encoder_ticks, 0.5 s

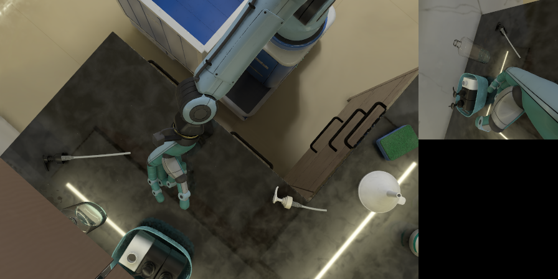R joints 91 -13 27 106 50 18 60, 335 -640 176, 74 -61 -29, -60 -38 -70, 44, tips 18 13 148, 18 98 149, 7 52 88, -12 48 79, -26 46 71. Camera 344 -517 1161, -3 4 -100, 75 66 0
3080,1904,2357,3258,2618,2255,2728,44,18,13,148,18,98,149,7,52,88,-12,48,79,-26,46,71

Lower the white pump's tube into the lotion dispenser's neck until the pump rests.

3064,2052,2219,3214,2399,2710,3162,44,17,13,148,18,98,149,7,52,89,-12,48,79,-25,46,72
